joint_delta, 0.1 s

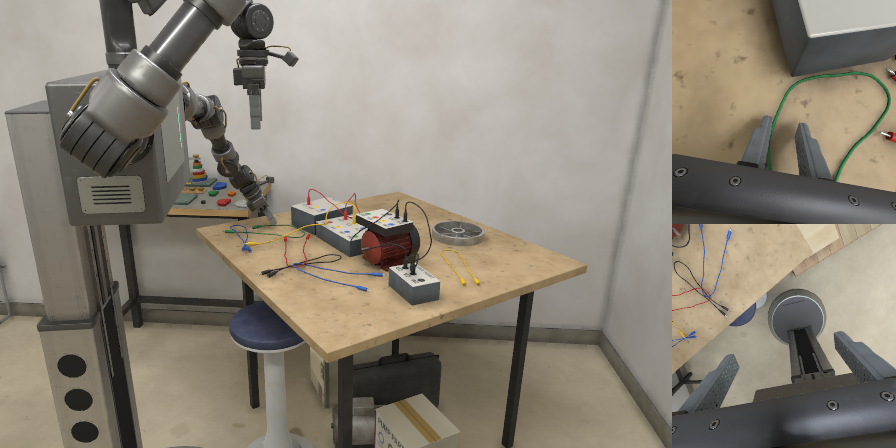R joints 138 -4 -87 109 -69 44 -147, 312 55 524, 0 0 -100, 0 -100 0, 110. L joints 45 80 -124 59 20 14 -69, 321 786 29, 52 8 -85, 16 -99 0, 28. Torso joints 848. Base. Camera 367 -1183 709, 10 94 -34, 99 -10 0

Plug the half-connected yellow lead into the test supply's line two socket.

R500501501501500500501500 L565553510565431500442500 B500500500
